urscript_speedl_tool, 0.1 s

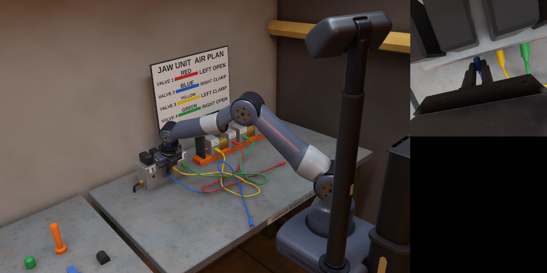R -217 801 1336, -20 95 25, 78 -1 63, 14. Base. Camera 868, -3 43 90, 100 7 0

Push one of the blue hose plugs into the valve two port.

speedl(in_tool([0.028, -0.003, 0.006, 0.00, 0.00, 0.00]), a=5)
rq_move(255)
set_base([0.000, 0.000, 0.00])
